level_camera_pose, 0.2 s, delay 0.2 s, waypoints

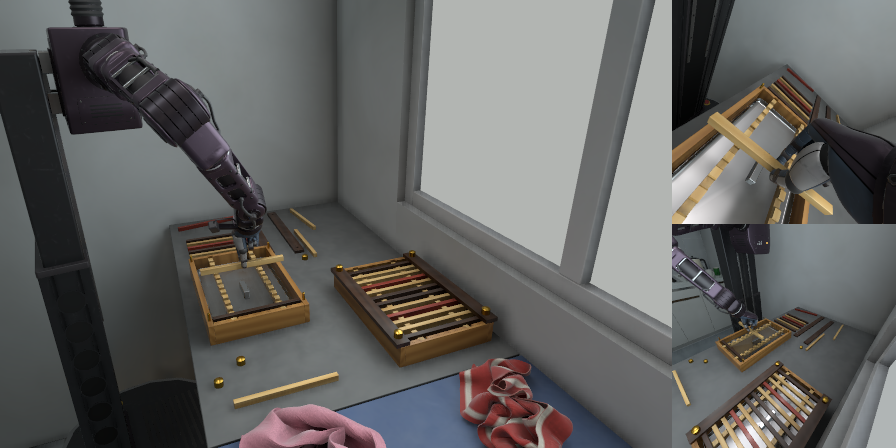R -224 502 989, 2 100 -3, -35 4 94, 1, tips 13 29 105, 13 48 105, 5 37 56, -8 33 50, -17 32 46. Base. Camera 614, 0 38 92, 100 1 0
R444626497502600497465504594001t500500500i500500500m500500500r500500500l500500500 B500500500

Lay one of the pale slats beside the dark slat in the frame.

R451631480500600500469500595000t501512496i502488495l501501501
